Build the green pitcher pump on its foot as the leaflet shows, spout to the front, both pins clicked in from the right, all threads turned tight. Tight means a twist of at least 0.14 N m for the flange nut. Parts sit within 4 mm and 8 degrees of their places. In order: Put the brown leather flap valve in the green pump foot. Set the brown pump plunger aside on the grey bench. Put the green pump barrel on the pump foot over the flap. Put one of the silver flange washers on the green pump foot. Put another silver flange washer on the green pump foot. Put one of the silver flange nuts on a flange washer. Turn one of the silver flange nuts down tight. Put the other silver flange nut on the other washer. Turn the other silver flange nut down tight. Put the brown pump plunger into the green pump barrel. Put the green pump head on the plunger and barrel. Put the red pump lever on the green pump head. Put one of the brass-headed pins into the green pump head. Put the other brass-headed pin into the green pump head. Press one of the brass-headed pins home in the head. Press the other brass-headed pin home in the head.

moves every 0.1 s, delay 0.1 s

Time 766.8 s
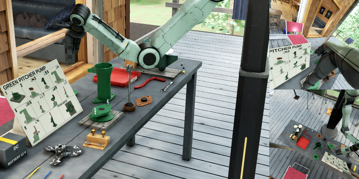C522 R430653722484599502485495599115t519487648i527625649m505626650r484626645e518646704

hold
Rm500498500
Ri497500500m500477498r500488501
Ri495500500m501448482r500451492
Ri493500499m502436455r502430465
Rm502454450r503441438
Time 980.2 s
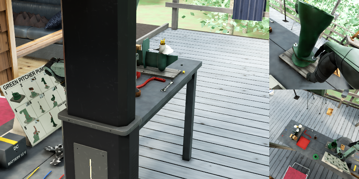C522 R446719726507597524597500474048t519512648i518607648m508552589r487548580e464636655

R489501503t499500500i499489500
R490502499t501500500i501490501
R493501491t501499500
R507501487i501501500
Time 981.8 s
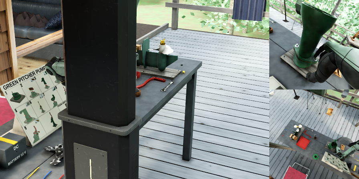C522 R448719728506597524597500474047t520511648i522604649m508552589r487548580e465636656

R491502494i496494500
R490502499i498491500
R489501503t499500500i500490500
R490501498t501500500i501490500
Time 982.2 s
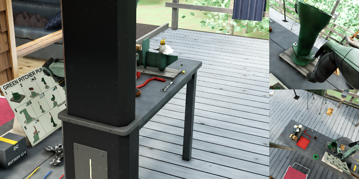C522 R445719726507597524596500474048t519511648i517605648m508552589r487548580e463635656

R493501491i501491500
R507501487t501500500i501500500
R522500491i501504500
R524500504t499500500
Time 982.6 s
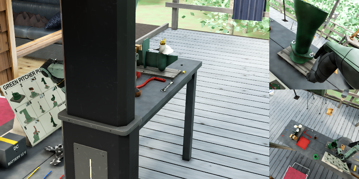C522 R445720722506597524597500474044t520511648i519597648m508552589r487548580e464637653

R518500519
R505500523i500501500
R493500518
R489500508
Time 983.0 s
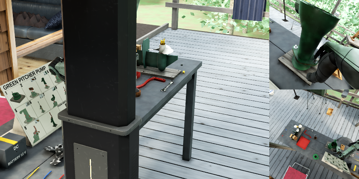C522 R451720730506597523597501474045t519511647i519600648m508552589r487548580e467637655

R491499498t501500500
R496499493
R500500491
R499502490
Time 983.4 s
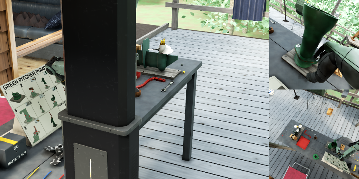C522 R448719730506597524597500474046t520511648i521601648m508552589r487548580e464635658

R497503490i497500500
R495502491
R493502491i496499500
R490502492i494497500
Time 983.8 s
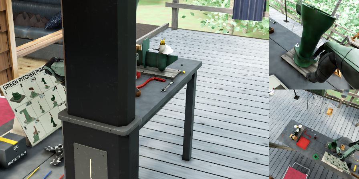C522 R446719729506597525597500476048t520511648i524605649m508552589r487548580e464636656

R489502493
R489502488t499500500i492491499
R490502480i492486499
R501502477i490482499
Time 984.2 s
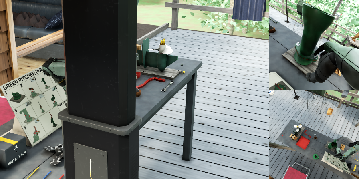C522 R444719728506597525597500477052t519511648i527613649m508552589r487548580e462635656

R515501478i487478499
R514500484i490476499
R507499496t501500500i499497500
R503501502i500506500
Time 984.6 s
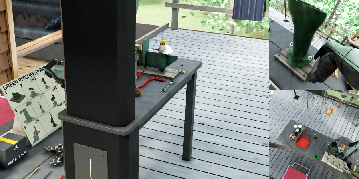C522 R448719721506597524597501475042t519511648i519592648m508552589r487548580e468640650

Ri500508500
R501501501t499500500i501505500
hold
R500499497t499500500
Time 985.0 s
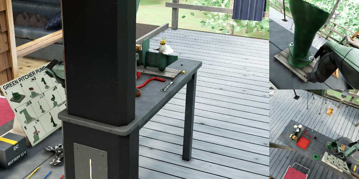C522 R449720722506597524597500474045t519511648i519600648m508552589r487548580e468640650

R500499498t501500500
R500500499t501500500
hold
hold
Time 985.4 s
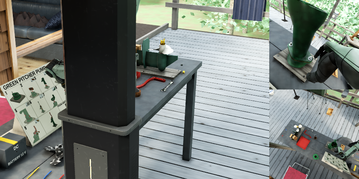C522 R449720722506597524597501474045t520511648i519600648m508552589r487548580e468640650

hold
R506500512
R510500523
R502500522
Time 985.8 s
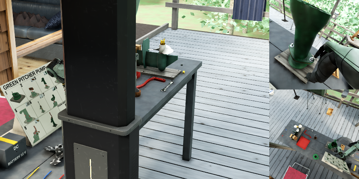C522 R451720725506597524596500474045t520511648i520600648m508552589r487548580e468639651

R492500515
R490499505
R492499496
R496499492
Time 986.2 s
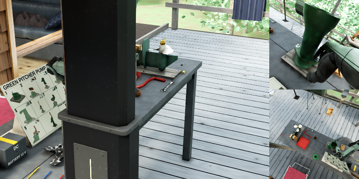C522 R448720730506597524597500474046t520511648i520601648m508552589r487548580e464635658

R499500491
R499502491i498498500
R496502490
R494502490
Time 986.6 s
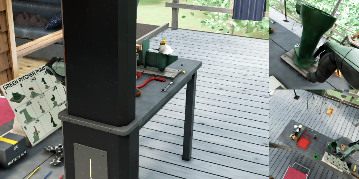C522 R447719729506597524597500475046t520511648i523602649m508552589r487548580e465636656

R492502490i494497499
R490502492t499500500i492495499
R489501492i491492499
R489501485i491488499
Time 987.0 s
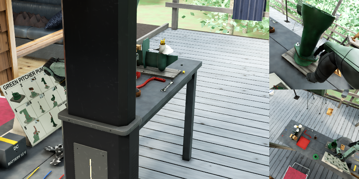C522 R445719729506597525597500476050t519511648i525610648m508552589r487548580e463636656

R492501478t499500500i490484499
R504501476t501500500i489480499
R516501479i487477499
R518497502i497486500
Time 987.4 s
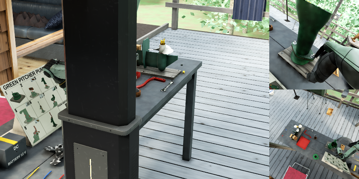C522 R446720723505597524597500477045t519511648i518598648m508552589r487548580e466638652

R516500521i499503500
R505502525i500508500
R494501518i501507500
R490499505i501504500
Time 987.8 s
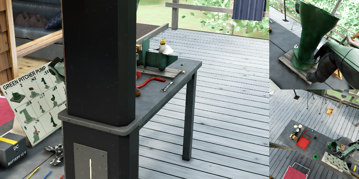C522 R450720730506597523597501474045t520511648i518599648m508552589r487548580e467637655

R491498494
R496499491
R500501491i499499500
R499502491
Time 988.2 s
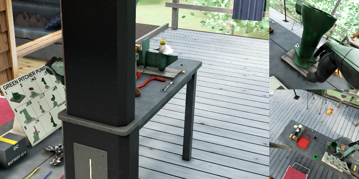C522 R448719729506597524597501474046t520511648i522602648m508552589r487548580e464635657

R496502490i497499500
R492501492i497497500
R491501496i498494500
R490501500i499492500
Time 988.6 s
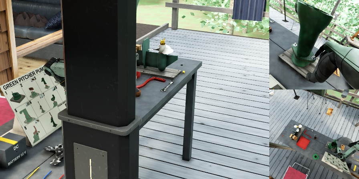C522 R446719726506597524597500474048t520511648i518605648m508552589r487548580e465636655

R490501502t499500500i500493500
R492501496t498500500i501494500
R497500487i501498500
R511500487i501502500
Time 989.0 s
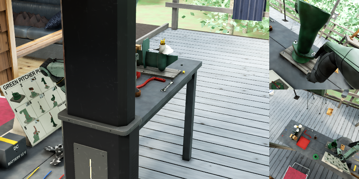C522 R442720724506597524596500474044t518511648i518598648m508552589r487548580e462635656

R523500495t501500500
R524500509
R517500520i500501500
R508501517t501500500
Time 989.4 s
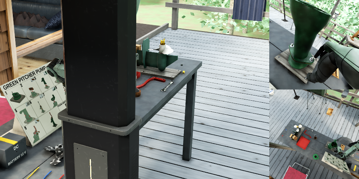C522 R451719725506597524597501474045t519511648i519600648m508552589r487548580e468639651

hold
hold
hold
hold
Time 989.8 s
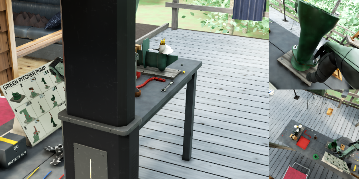C522 R452720728506597524597500474045t519511648i519600648m508552589r487548580e468638654

hold
hold
hold
hold
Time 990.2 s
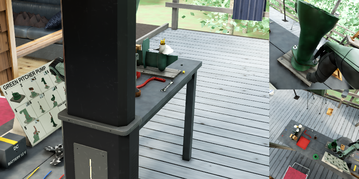C522 R452720728506597524597500474046t519511648i519600648m508552589r487548580e468638654

hold
hold
hold
R500500501
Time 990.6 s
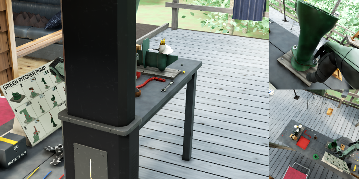C522 R452720728506597524597501474046t519511648i519600648m508552589r487548580e468638654

R500500502
hold
hold
R493501505
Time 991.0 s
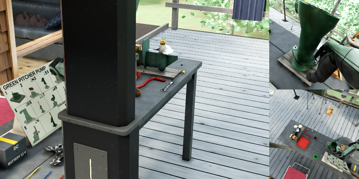C522 R452720728506597524597500474046t519511648i519600648m508552589r487548580e468638655

R488501508
R488500504
R492500498
R497500493
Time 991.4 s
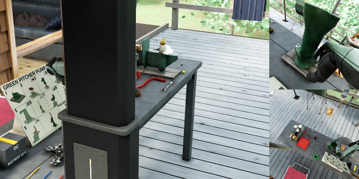C522 R448720730506597524597500474047t519511648i520603648m508552589r487548580e464635658

R499500491
R498501491i498495500
R495502491
R492502493i498493501
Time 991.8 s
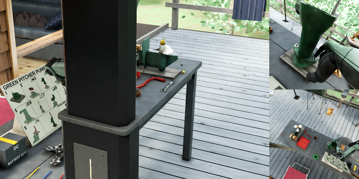C522 R448719728506597524597500474048t519511648i521605648m508552589r487548580e464636656

R491502497t499500500i498491501
R490502501i500489501
R489502502t499500500i501489500
R491502496t501500500i502491500
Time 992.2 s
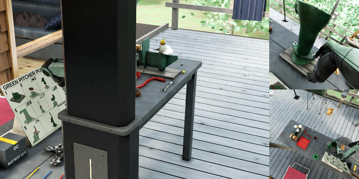C522 R444720726507597524596500474046t518511648i518601649m508552589r487548580e462635656

R497501488i501498500
R512500488i501504500
R524500494t499500500i500505500
R523500509500500500500t499500500
